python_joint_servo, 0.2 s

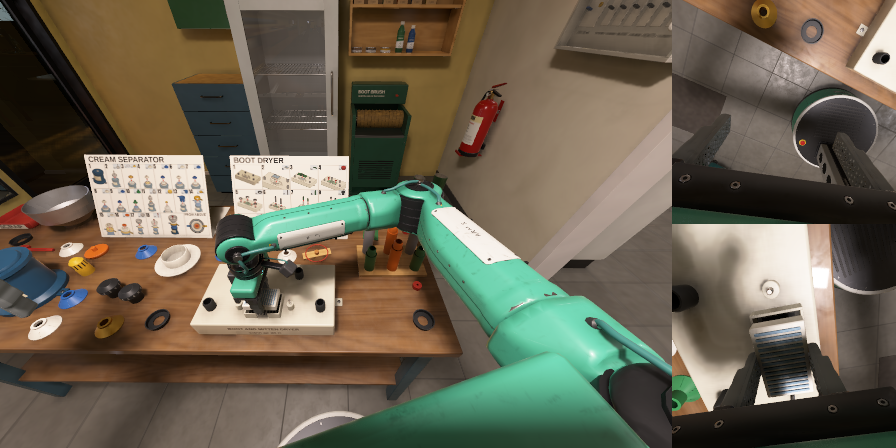R joints 81 9 -90 103 -99 91 20, 460 82 111, 0 1 -100, -96 27 0, 49. L joints 150 83 -128 124 108 -104 41, 400 427 316, 0 0 -100, 0 -100 0, 110. Torso joints 549. Base. Head -15 42. Camera 135 -19 617, 72 -19 -67, -26 -97 0
right.servo_j([1.415, 0.154, -1.564, 1.802, -1.732, 1.581, 0.348])
right.gripper.move(0.049)
left.servo_j([2.623, 1.445, -2.240, 2.162, 1.879, -1.817, 0.713])
left.gripper.move(0.110)
torso.move(0.549)
base.move(0.000, 0.000, 0.000)
head.move(-0.262, 0.733)

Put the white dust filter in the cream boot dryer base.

right.servo_j([1.412, 0.126, -1.563, 1.730, -1.654, 1.630, 0.308])
right.gripper.move(0.041)
left.servo_j([2.622, 1.445, -2.241, 2.161, 1.879, -1.817, 0.712])
